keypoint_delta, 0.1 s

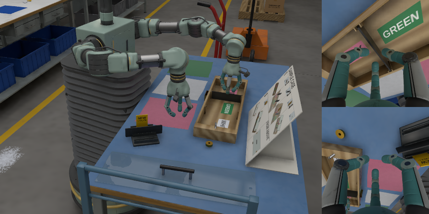R 85 705 1207, 7 100 4, -79 4 62, 33, tips 0 -24 146, 21 12 146, -21 12 146. L 351 761 1533, -4 100 -1, -34 -2 -94, 32, tips 0 24 146, 21 -12 146, -21 -12 146. Base. Camera 831, 1 49 87, 100 -1 0

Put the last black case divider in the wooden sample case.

R417512501500498504539497509t500504499i496498499m504498499 L501448500492499480506500520t500511500i510494500m490494500 B500500500
